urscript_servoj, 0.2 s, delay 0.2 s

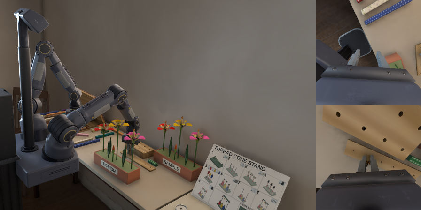R joints -8 69 -3 72 -25 45 -5, 573 -110 32, 0 0 -100, 50 -87 0, 11. L joints -37 24 -17 133 -22 34 100, 302 119 182, -1 0 -100, 86 -50 -1, 50. Torso joints 577. Base. Camera -552 -1445 925, 68 67 -30, 72 -69 8
servoj([-0.1353, 1.2005, -0.0505, 1.2485, -0.4324, 0.7820, -0.0833]) # right
rq_move(230) # right
servoj([-0.6420, 0.4174, -0.2905, 2.3185, -0.3871, 0.5891, 1.7538]) # left
rq_move(139) # left
set_torso([0.577])
set_base([0.000, 0.000, 0.0000])

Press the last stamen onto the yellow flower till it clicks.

servoj([-0.1660, 1.0860, -0.0437, 1.2891, -0.4095, 0.8605, -0.0670]) # right
rq_move(255) # right
set_base([0.000, 0.000, -0.0001])
